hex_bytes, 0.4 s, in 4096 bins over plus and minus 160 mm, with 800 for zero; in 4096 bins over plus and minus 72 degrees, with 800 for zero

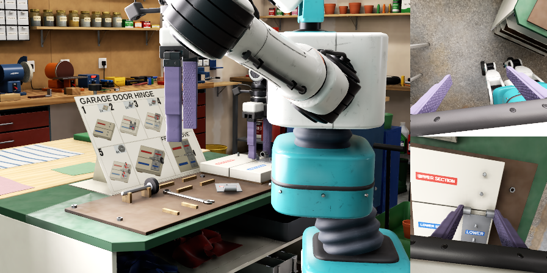R 174 371 1880, 0 100 1, 64 -1 77, 70. L -38 154 999, 0 100 0, 16 0 99, 128. Base. Camera 437, 0 17 99, 100 0 0

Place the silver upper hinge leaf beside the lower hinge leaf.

7F77F87AE8008008005C1800800800800800800000800800800
